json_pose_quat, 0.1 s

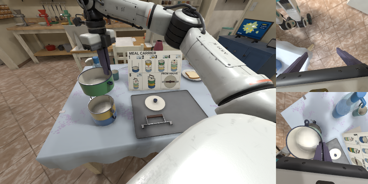R 562 -188 1059, -1 -1 -100, 38 -92 0, 4. L 401 401 1008, 0 0 -100, 0 100 0, 128. Base. Head -37 42. Camera 137 -50 1307, 59 -45 -67, -60 -80 0
{"right": {"position": [0.562, -0.188, 1.059], "rotation": [0.002, 0.981, 0.195, -0.006], "gripper": 0.004}, "left": {"position": [0.401, 0.401, 1.008], "rotation": [0.000, -0.001, 1.000, 0.000], "gripper": 0.128}, "base": [0.000, 0.000, 0.000], "head": [-0.647, 0.733]}

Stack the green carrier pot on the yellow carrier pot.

{"right": {"position": [0.574, -0.174, 1.053], "rotation": [-0.001, 0.982, 0.186, -0.002], "gripper": 0.000}, "left": {"position": [0.400, 0.401, 1.008]}, "head": [-0.646, 0.733]}
